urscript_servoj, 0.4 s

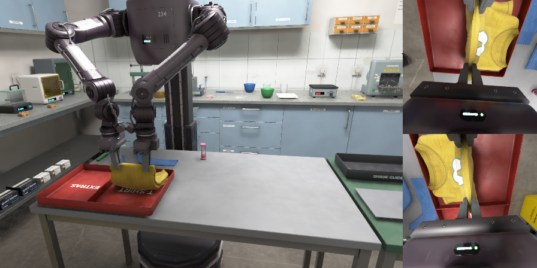R joints 79 14 -123 80 -50 -3 63, 448 -58 107, -1 6 -100, 100 7 -1, 7. L joints 79 15 -123 82 -50 -5 72, 441 58 107, -1 -6 -100, -100 -7 1, 8. Torso joints 931. Base. Camera 1191 463 509, -92 -24 -32, -25 97 -2
servoj([1.3777, 0.2529, -2.1469, 1.3998, -0.8784, -0.0558, 1.1026]) # right
rq_move(239) # right
servoj([1.3804, 0.2623, -2.1550, 1.4355, -0.8666, -0.0805, 1.2599]) # left
rq_move(237) # left
set_torso([0.931])
set_base([0.000, 0.000, 0.0000])

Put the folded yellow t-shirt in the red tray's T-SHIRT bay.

servoj([1.3357, 0.2004, -2.1563, 1.2605, -0.8564, -0.0098, 1.0460]) # right
rq_move(243) # right
servoj([1.3412, 0.2222, -2.1642, 1.3097, -0.8428, -0.0385, 1.2025]) # left
rq_move(241) # left
set_base([0.000, 0.000, -0.0002])
